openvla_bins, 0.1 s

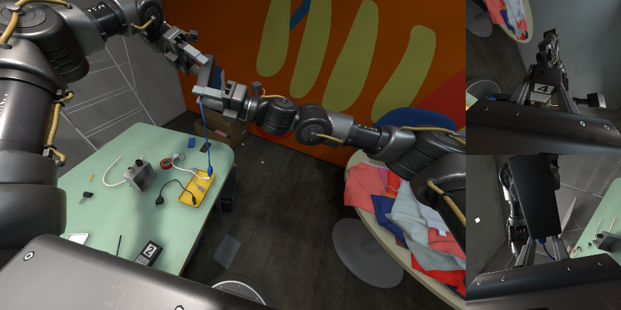R -86 -153 404, -95 -28 11, 3 26 96, 32. L -75 -238 435, 77 62 -18, -3 -24 -97, 50. Base. Head 14 46. Camera 613, 0 -70 -72

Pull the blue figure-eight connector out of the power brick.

128 128 128 128 129 128 15 128 128 128 128 128 128 92 128 128 128 128 128
